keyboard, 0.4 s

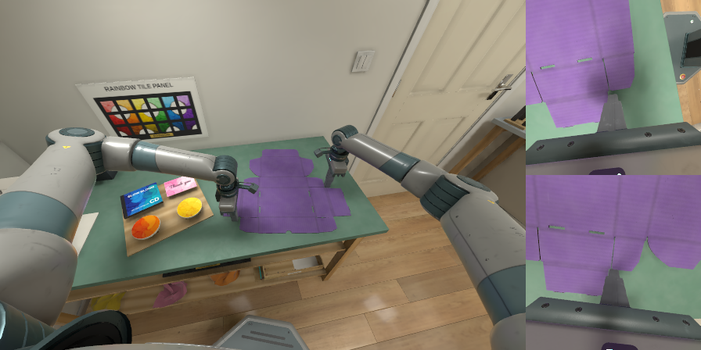R 291 640 559, 1 100 1, 2 -1 100, 0. L -111 641 388, 0 100 -1, -2 0 -100, 0. Base. Head 9 46. Camera 653, 0 72 70, 100 0 0

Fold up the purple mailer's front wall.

R> d3 r3 w2 L> d2 r3 s2 k1 z10 B 0 0 0.1
